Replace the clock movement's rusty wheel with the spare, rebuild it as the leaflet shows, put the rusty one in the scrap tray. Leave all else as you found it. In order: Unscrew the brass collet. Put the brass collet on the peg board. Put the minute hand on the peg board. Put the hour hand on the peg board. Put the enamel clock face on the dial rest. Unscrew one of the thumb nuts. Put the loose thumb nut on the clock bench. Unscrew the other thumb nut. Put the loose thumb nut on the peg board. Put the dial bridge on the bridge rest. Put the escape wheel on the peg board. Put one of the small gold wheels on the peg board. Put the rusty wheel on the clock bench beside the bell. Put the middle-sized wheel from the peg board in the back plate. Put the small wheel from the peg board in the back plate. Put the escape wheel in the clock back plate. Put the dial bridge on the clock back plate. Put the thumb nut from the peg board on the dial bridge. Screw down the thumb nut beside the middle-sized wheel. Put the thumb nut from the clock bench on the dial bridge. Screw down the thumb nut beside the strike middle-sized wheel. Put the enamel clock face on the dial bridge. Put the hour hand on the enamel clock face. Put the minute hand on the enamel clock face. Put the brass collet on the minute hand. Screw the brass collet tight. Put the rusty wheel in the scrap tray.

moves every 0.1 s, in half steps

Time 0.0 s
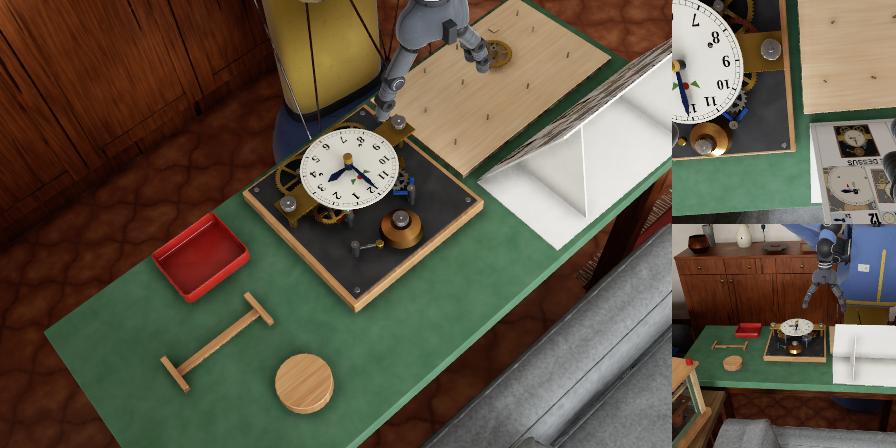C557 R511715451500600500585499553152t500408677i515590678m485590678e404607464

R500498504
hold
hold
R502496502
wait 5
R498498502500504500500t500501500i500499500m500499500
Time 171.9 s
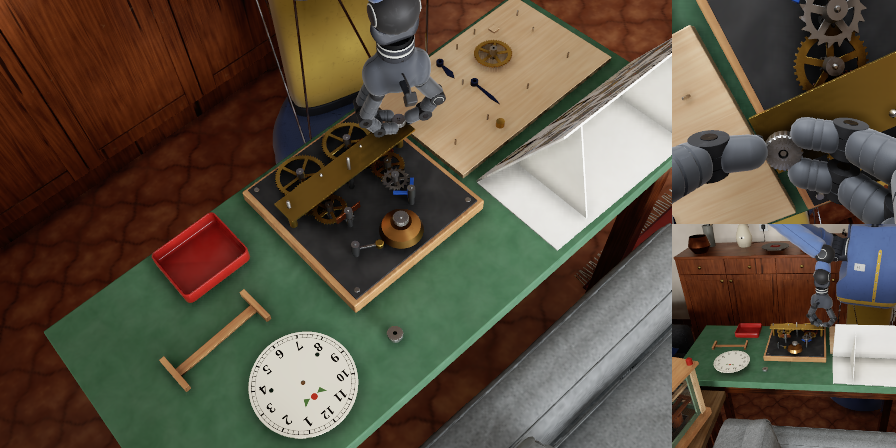C557 R498752462500600500404500472014t500477658i515514660m485514661e400618463

R502498504500408500500e504490506
R502498504500408500500
R502498504500408500500e506488506
R502498504500406498500
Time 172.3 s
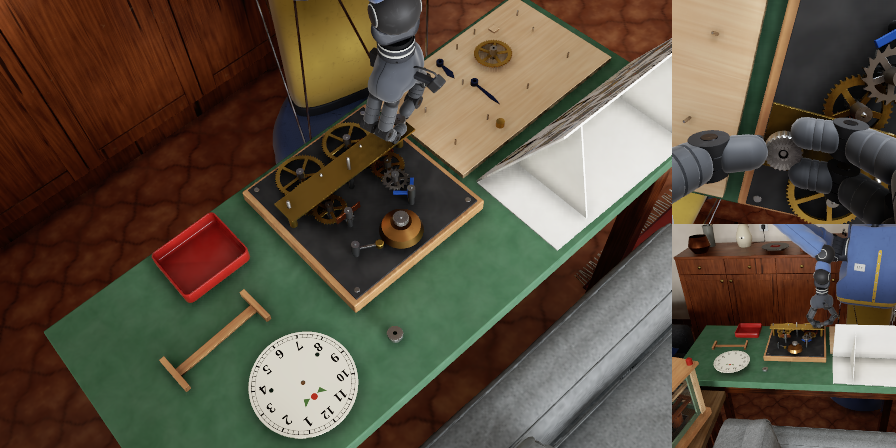C557 R498752462500600501446501416014t500477658i515514660m485514661e401615464

R502498504500406498500e504488508
R500498504500410500500
R502498504498436500500
R500498502500474500500
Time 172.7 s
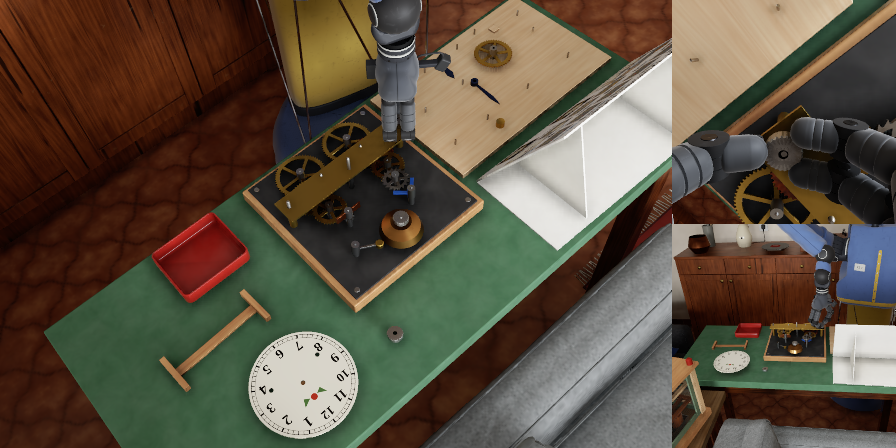C557 R498752462500600500499500400014t500477658i515514660m485514661e403612466

Rm500493496
Ri500496499
Rt500504498i500497499m500495497
R502496504
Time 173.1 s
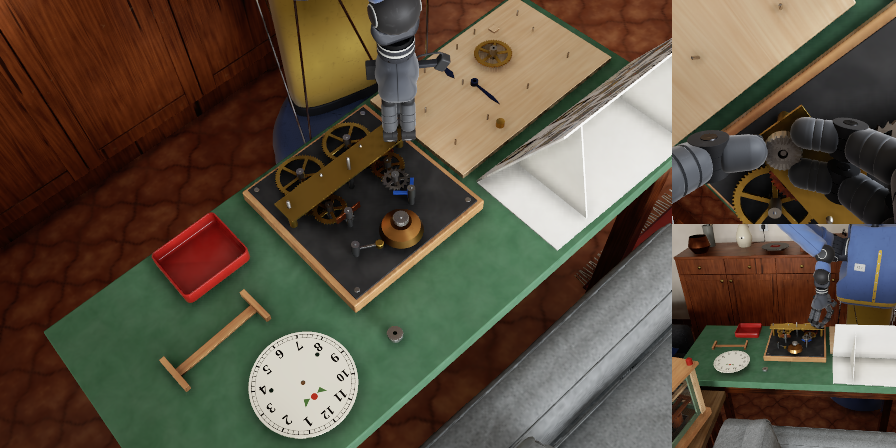C557 R498752462500600501499501400014t500477658i515514660m485514660e402612466

R502494504
R500492504
R500492504t500505498m500494497
Rt500504498
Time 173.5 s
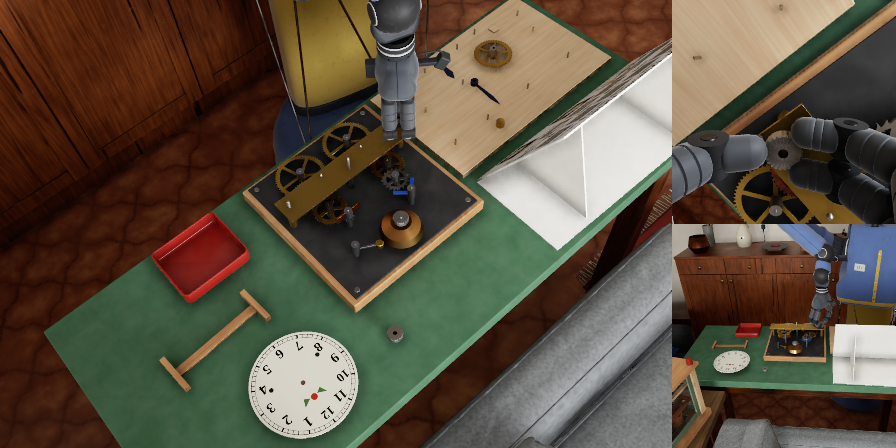C557 R498751462500600501499501400014t500477658i515514660m485514660e402612467

R502494502t500505498
Ri500496498
hold
Rt500504498i500497499
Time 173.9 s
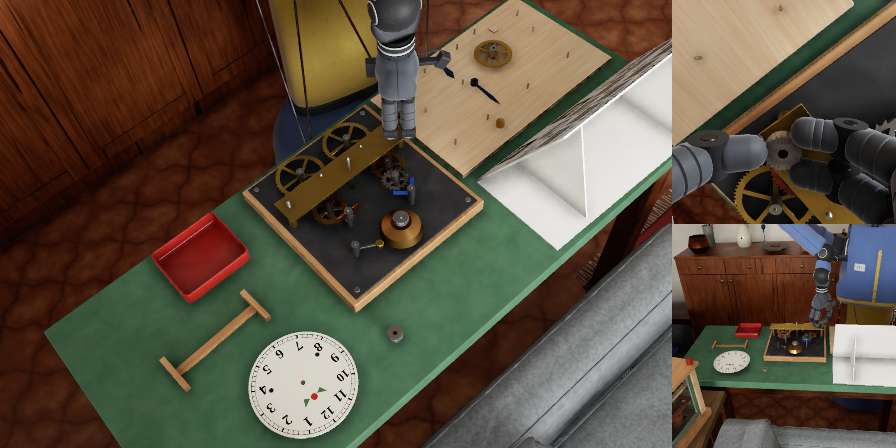C557 R498750462500600501498501400014t500477658i515514660m485514660e402611467

R500488502
R500472504
R504458504
R508456506e497478516
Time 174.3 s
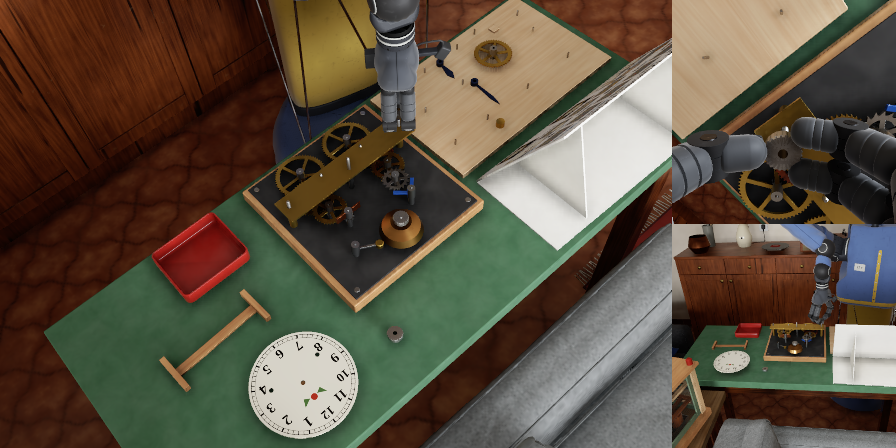C557 R498744462500600501498501400014t500477658i515514661m485514660e400609469

R521470515500516500500
R539490526500538500500
R555506534500558502500t500505498
R562514541500570502500e563514481
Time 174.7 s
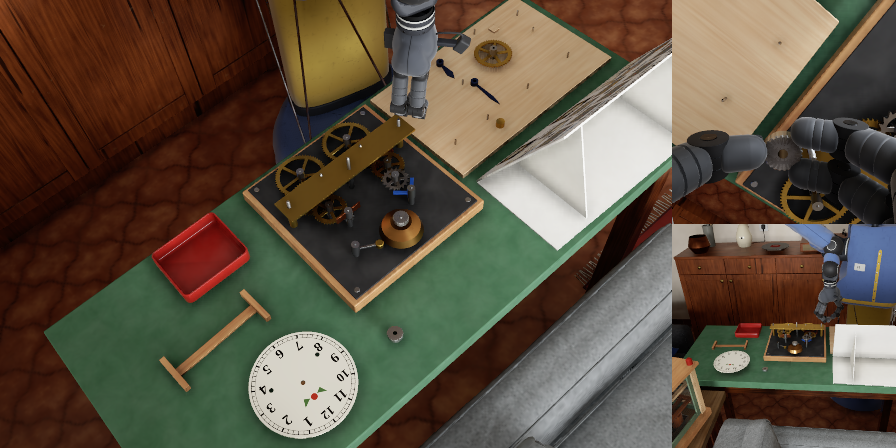C557 R506743467500600501472501404014t500477658i515514661m485514660e408608468

R566516543500574500500t500506498i500496498e565518481
R566516545498578498500m500493497e563522481
R564518545498580500500e565524481
R566518545500578500500t500506497e567528481
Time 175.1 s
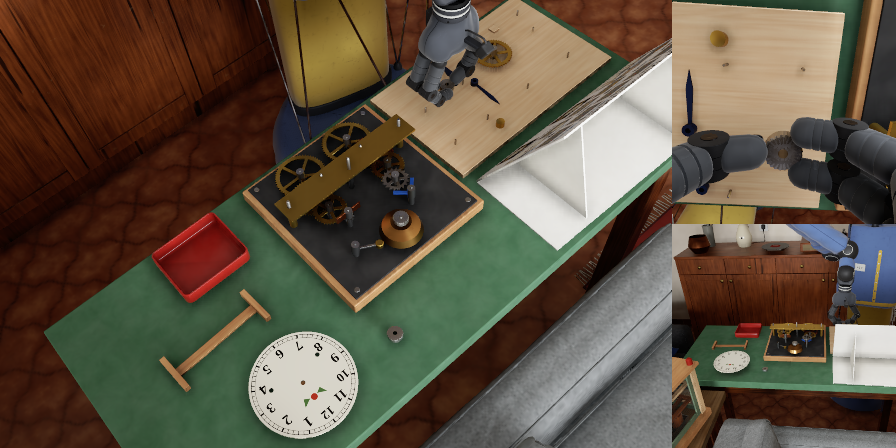C557 R522747477500600500419500442014t500477659i515514661m485514660e424611465

R568518543500578498500e567530483
R568518543500580498500e567530485
R568518545500582500500
R568518547500582500500
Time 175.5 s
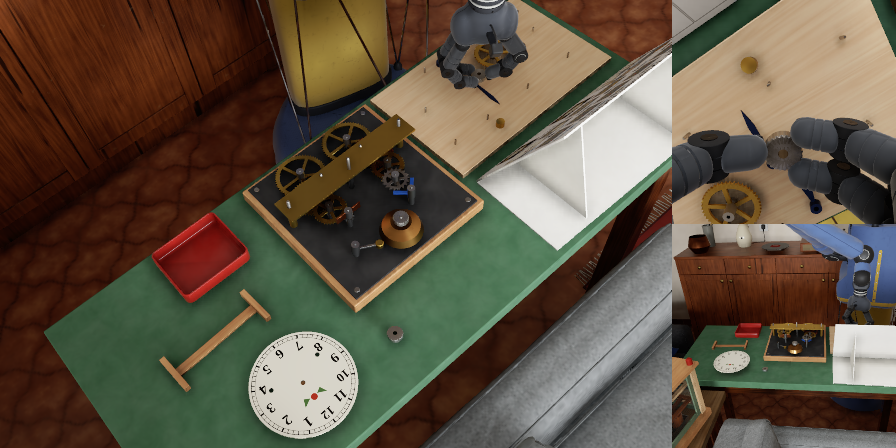C557 R537752486500600500400500500014t500477658i515514661m485514661e440617462

R568518547498582498500
R568518545498582498500e574534497
R570520547500582500500e578534499
R572520549500584500500e578540499
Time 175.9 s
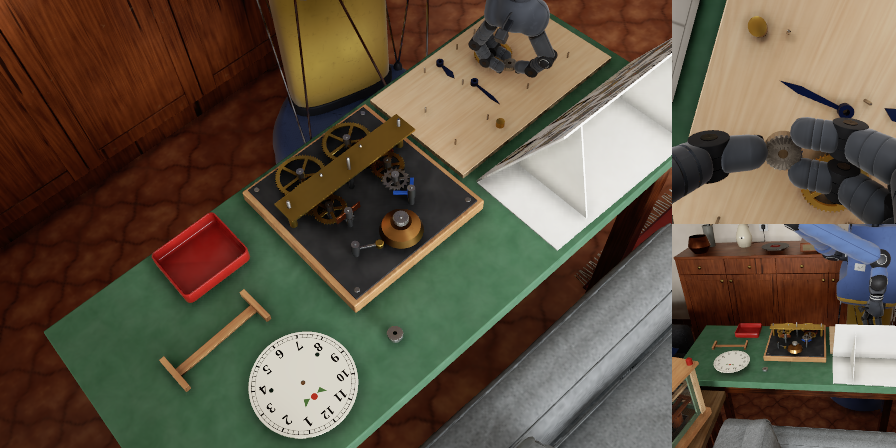C557 R552757496500600500420500560014t500477658i515514661m485514661e458624462

R570522547500586500500e576544501
R568522545498582498500
R560524541498572498500
R543530530500546500500
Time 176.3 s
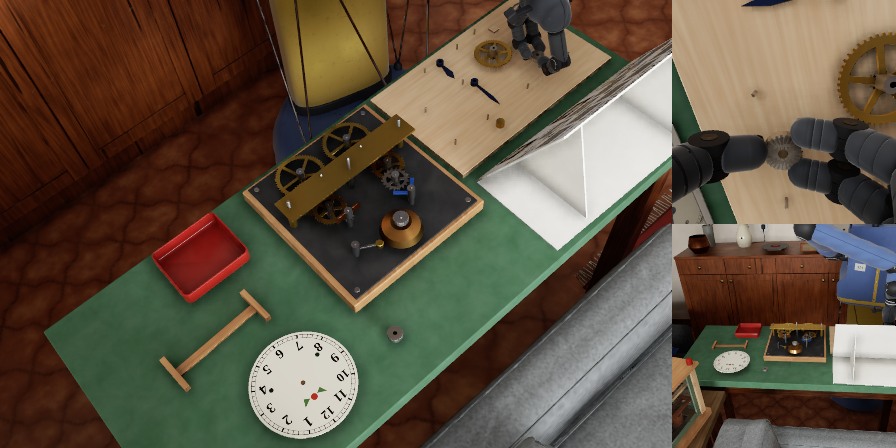C557 R566762505500600500465500594014t500477658i515514661m485514661e474634463

R523536517500522500500
R510538508
R502534504t500504498i500497499m500495497
R500520502
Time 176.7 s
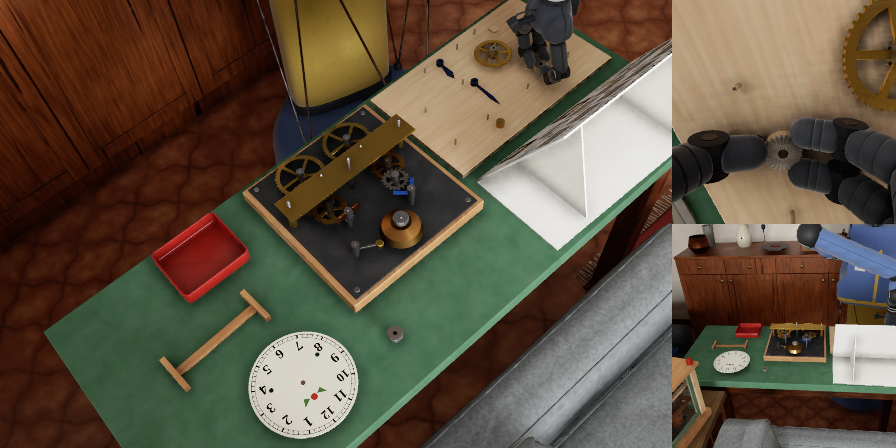C557 R568771506500600500471500596014t500477658i515514661m485514661e480641462

R500508502
R500502502
R500500502
hold
hold
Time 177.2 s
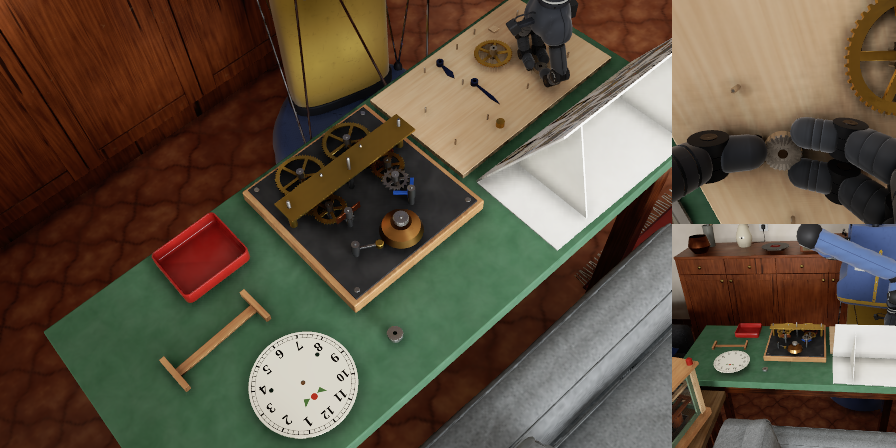C557 R568771506500600500471500596014t500477658i515514661m485514660e480642462

Rt500503499i500498499m500496498
Rt500501500i500499500m500499500
Rt500499500i500501500m500501500
Rt500498500i500503500m500502500
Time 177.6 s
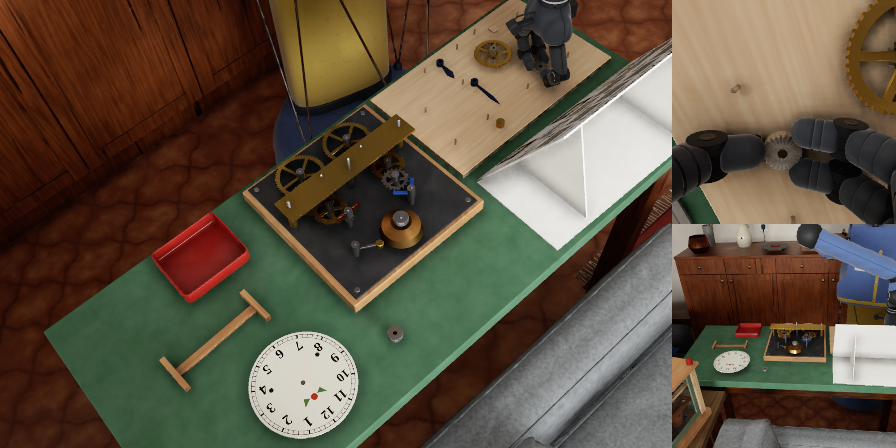C557 R568771506500600500471500596016t500476659i515514661m485515661e480642462

Rt500497500i500504500m500504500
Rt500496500i500506500m500505500
Rt500492499i500513499m500513499
Rt500496499i500510499m500510499
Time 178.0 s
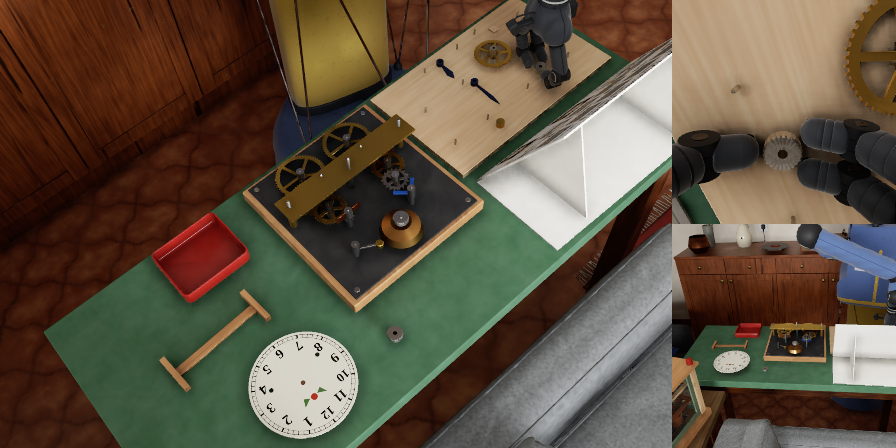C557 R568771506500600500471500596030t500470658i515523660m485523660e480642462

Rt500499500m500507500
Rt500502500m500502500
hold
hold
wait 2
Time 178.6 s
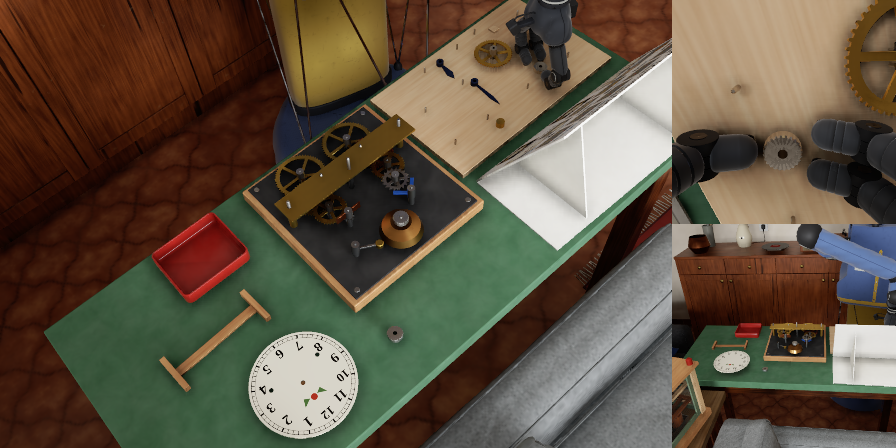C557 R568771506500600500471500596034t500471658i515527660m485527660e480642462

R500482502e496486504
R500466502
R498460500
R490464494
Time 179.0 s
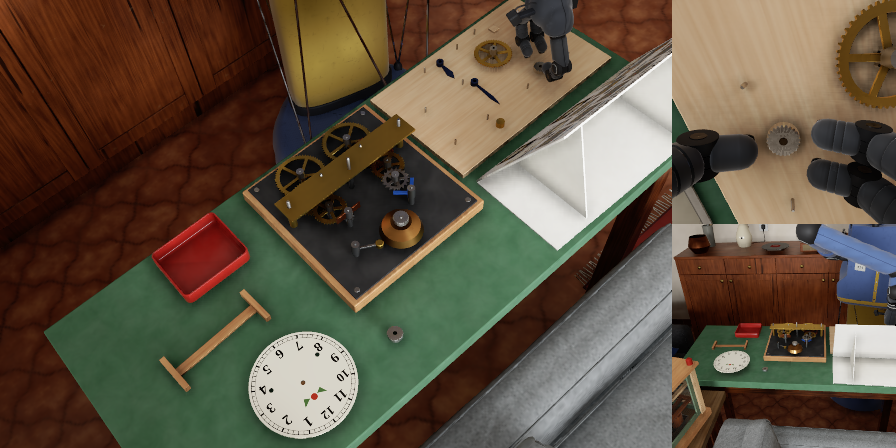C557 R567765506500600500471500596034t500471658i515527660m485527660e478638463

R469470481500498500500
R447474466500494500500
R432474453502490500500e419480480
R422474447502490502500
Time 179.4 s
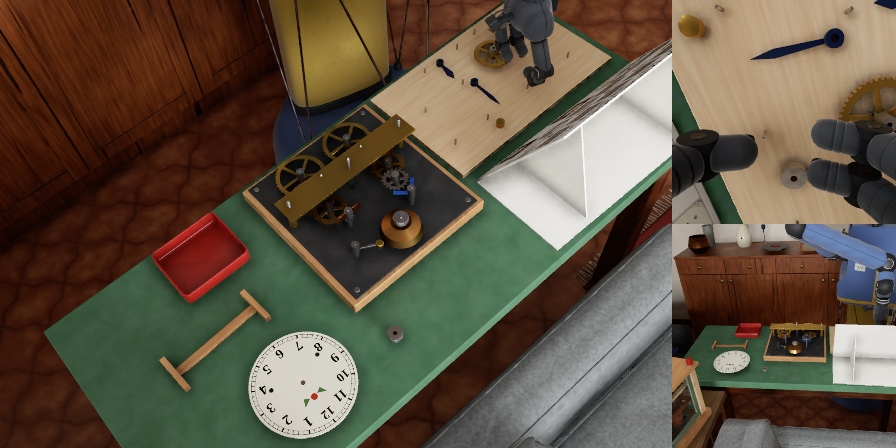C557 R555759497500600500465500594034t500471658i515527660m485527660e464633459

R418474444502490502500
R420474446502490502500
R420474446500490502500e404484490
R420474446500490502500e406482496
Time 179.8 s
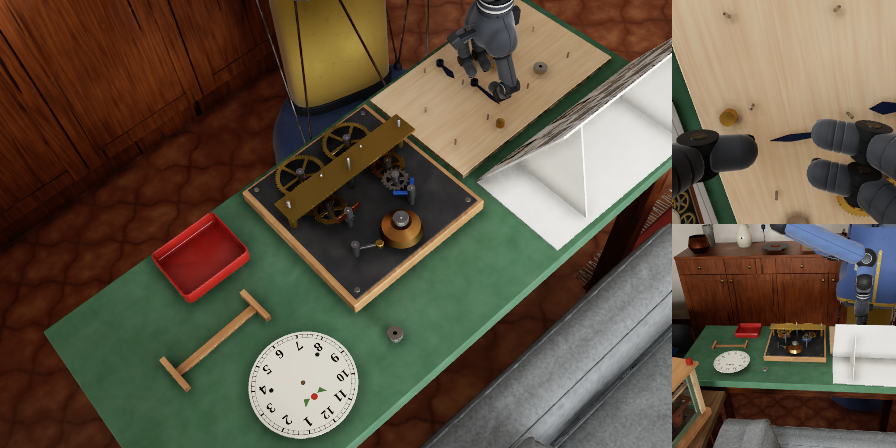C557 R539755486500600501459499591034t500471658i515527660m485527660e442629456

R420474446502490502500e404484498
R420474446502490502500
R420472444500490502500
R420474444500490502500
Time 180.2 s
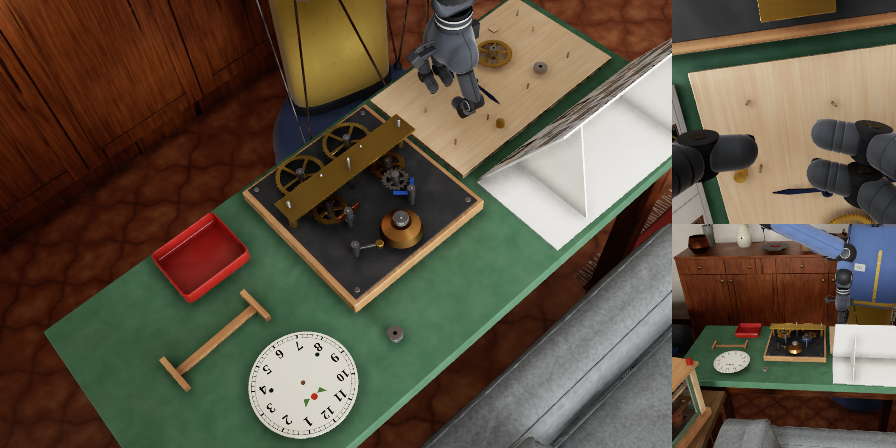C557 R518748472500600502451498587034t500471658i515527660m485527660e420626456

R420474446500490502500e411492510
R420476446500490502500e415492514
R420476446500490502500e417496514
R418480444500490502500e419502514
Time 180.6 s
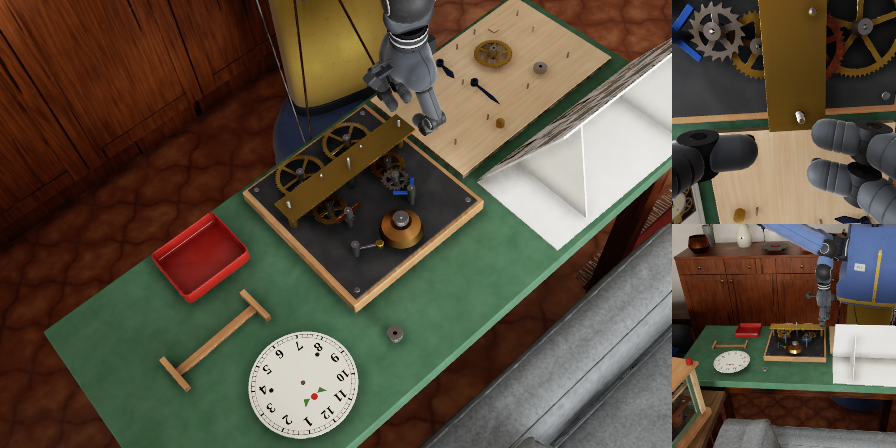C557 R500744459499600503444497583034t500471658i515527660m485527660e399625459

R418482444500490502500e421504517
R418484444500492502500e425506519
R420486446498492502500
R426486451498490502500
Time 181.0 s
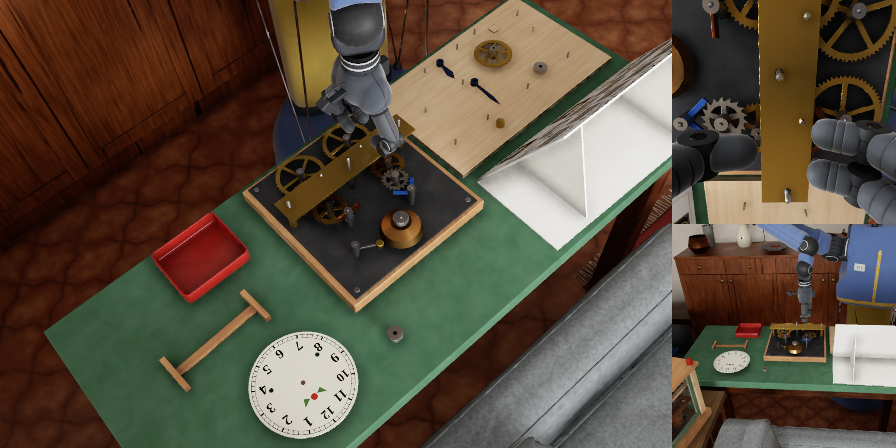C557 R484741448499600503439497579034t500471658i515527660m485527660e382626463

R442488461498492502500
R461490474498496502500
R483494487
hold
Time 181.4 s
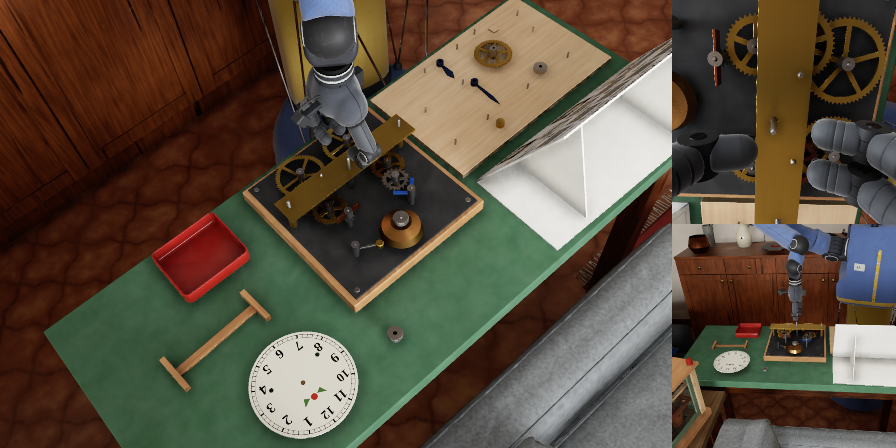C557 R474740441499600503436497577034t500471658i515527660m485527660e373628465

R502498502
hold
Rt500500501
Rt500493508i500507507m500507507
Rt500477517i500527517m500527517
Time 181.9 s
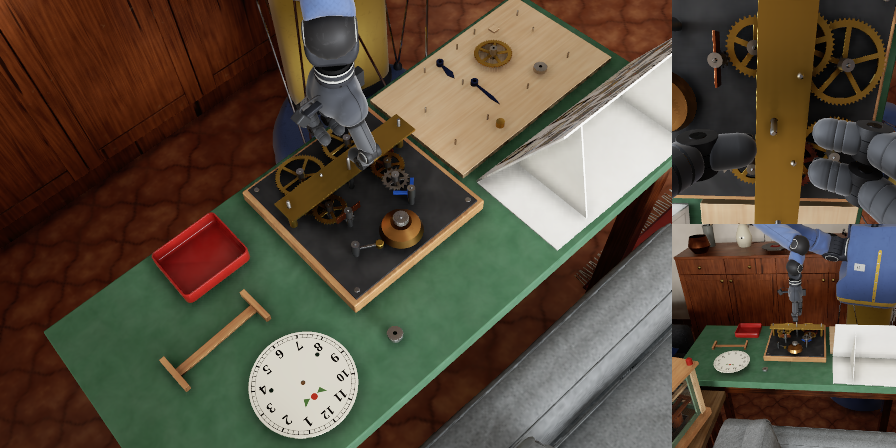C557 R474740441498600503436497577041t500467663i515531664m485531664e374627465

Rt500453519i500549519m500549519
Rt500451512i500554511m500554511
Rt500460502
Rt500478497i500519497m500519497
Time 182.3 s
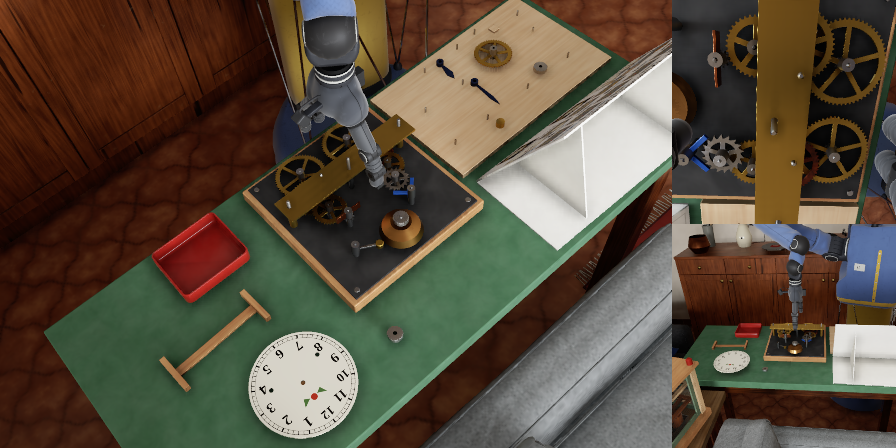C557 R474740441498600503436497577151t500414678i515587679m485587679e374627465

hold
Ri500502499m500502499
R500498502t500504500i500496500m500496500
R500508502t500513500i500487500m500487500e502502498
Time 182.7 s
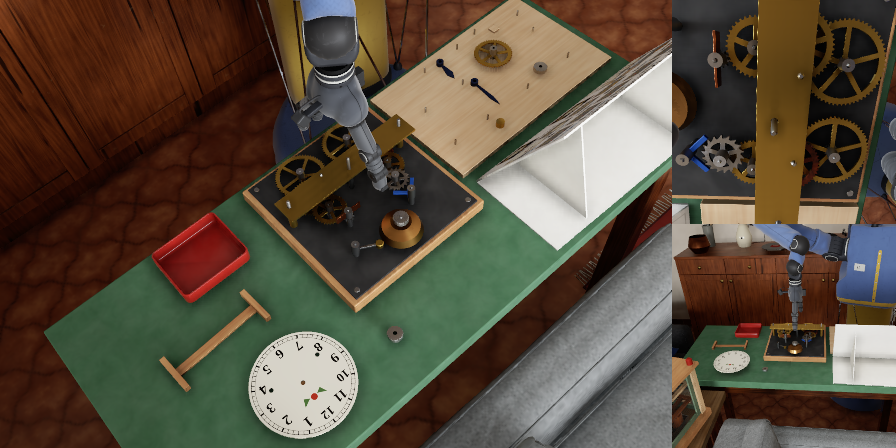C557 R474740441498600503436497577152t500410677i515588678m485588678e374627465

R502520504
R502524504t500511500i500489500m500489500
R502524502t500507500i500489500m500489500
R502524502t500506500i500488500m500488500
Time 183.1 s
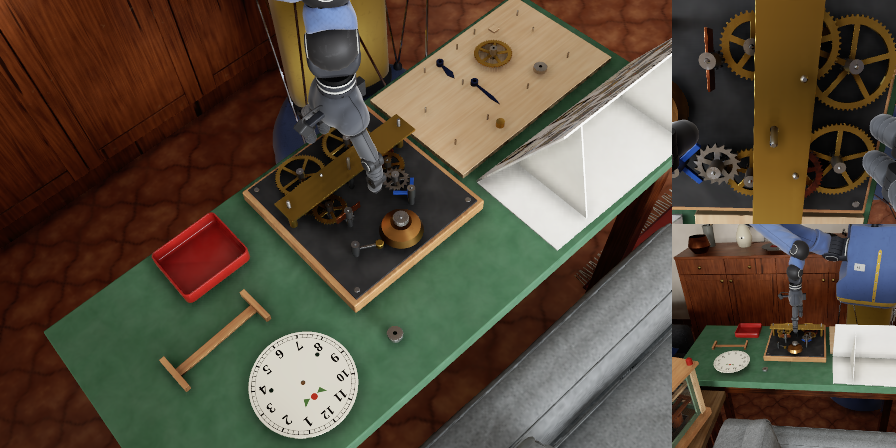C557 R474745441498600503436497577128t500423677i515574678m485574678e375629464

R500524504t500505500i500488500m500488500
R500524504t500506500i500488500m500489500
R502520504t500507500i500488500m500488500
R502512502t500508500i500488500m500488500
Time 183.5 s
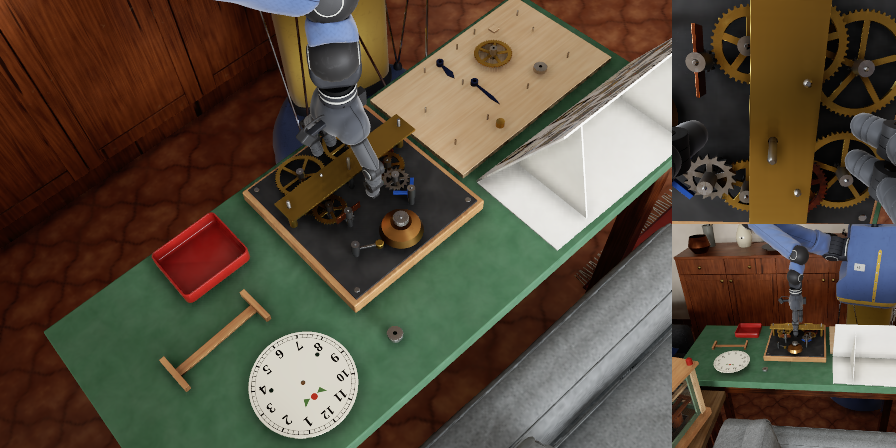C557 R474752441498600503436497577103t500432677i515557678m485558678e375632462

Rt500509500i500488500m500488500
Rt500509500i500488500m500488500
Rt500509500i500488500m500488500
Rt500510500i500488500m500488500
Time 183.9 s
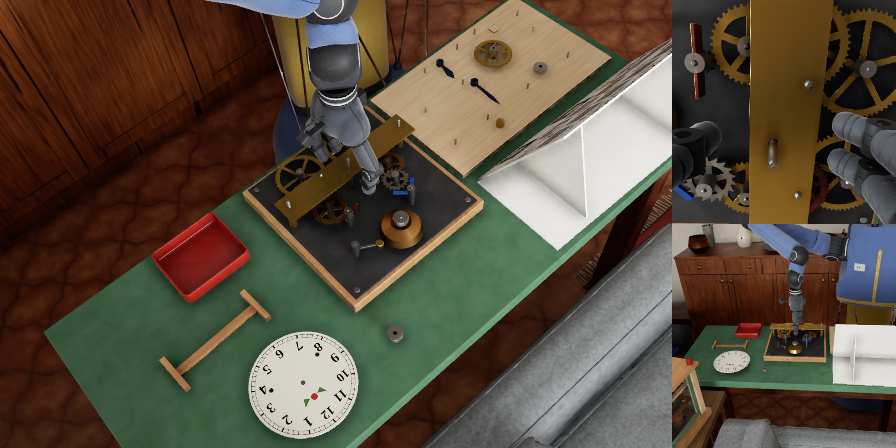C557 R474752441498600502436497577079t500442677i515544678m485544678e375633462

Rt500510500i500488500m500488500
Rt500510500i500488500m500488500
Rt500511500i500495500m500495500
Rt500512500i500495500m500495500
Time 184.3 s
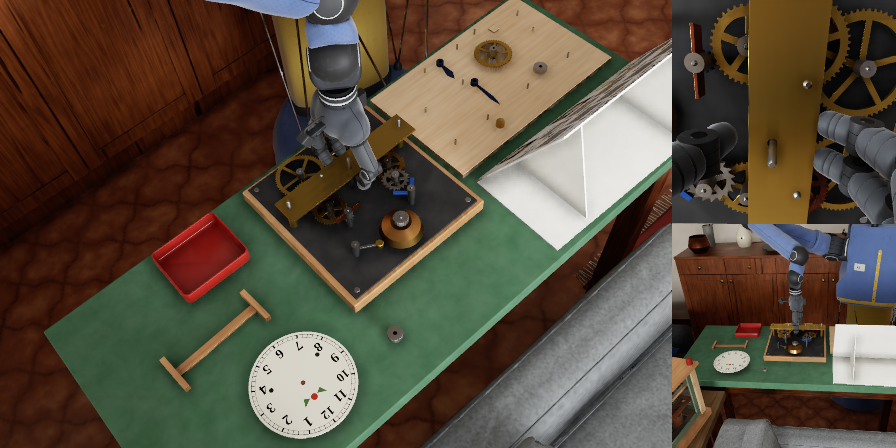C557 R474752441498600503436497577056t500455677i515533678m485534678e375633462

Rt500512500i500501500m500500499
Rt500512500
Rt500504498i500494498m500494498
Rt500512496i500486497m500486497
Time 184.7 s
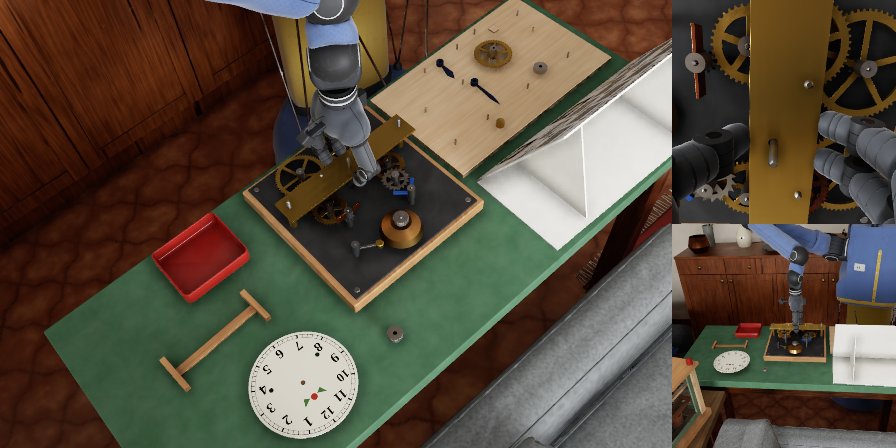C557 R474752441498600503436497577047t500464677i515533678m485533678e375633462

Rt500522492i500477494m500477494
Rt500525491i500477493m500477493
R502496502t500527491i500476493m500475493
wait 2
R502494502t500527491
R502490502
R502488502
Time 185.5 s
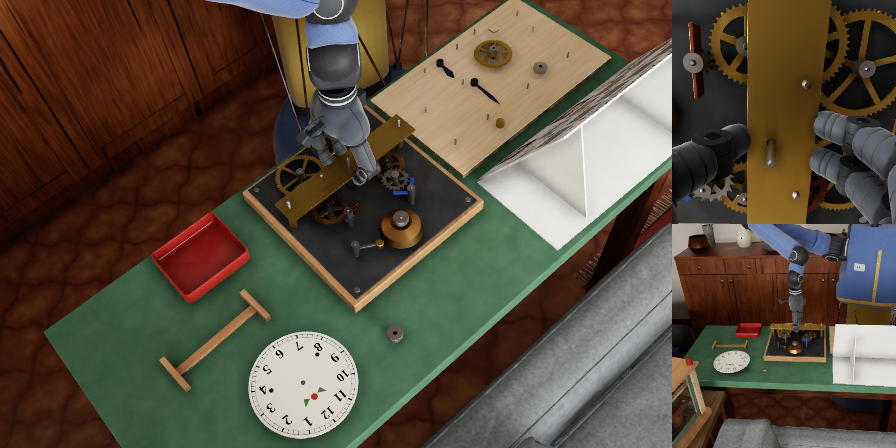C557 R474752441498600503436497577043t500465676i515531678m485531678e375633462

R502486502
R502484502
R502482502
R502482502
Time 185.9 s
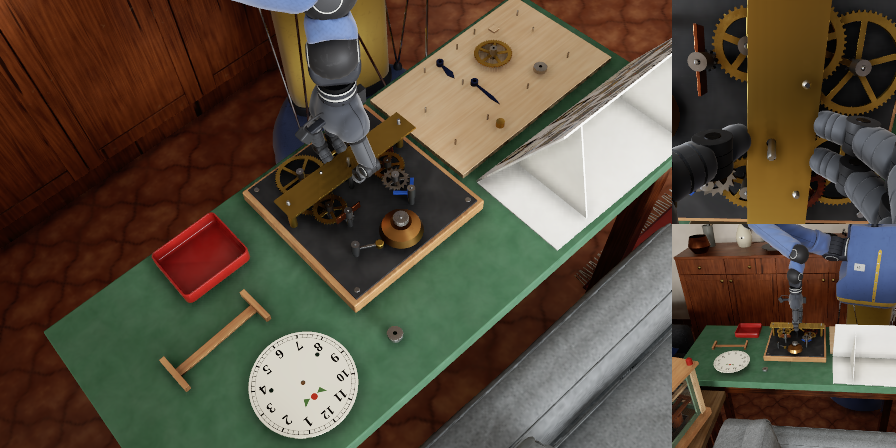C557 R474750441498600503436497577043t500464676i515531678m485531678e375632462

R502482502
R502478500e500490506
R502476500
R502474502
